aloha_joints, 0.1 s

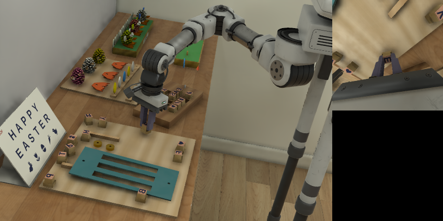R joints 55 95 -99 122 -91 80 10, 647 38 851, 0 0 -100, 84 -54 0, 20. Torso joints 632. Base. Camera 484 1402 1661, 7 -88 -48, -98 -15 13
[0.959, 1.658, -1.724, 2.134, -1.584, 1.393, 0.168, 0.18, 0.632, 0.000, 0.000, 0.000]

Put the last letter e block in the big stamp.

[0.984, 1.702, -1.654, 2.138, -1.500, 1.433, 0.230, 0.09, 0.632, 0.000, 0.000, 0.000]
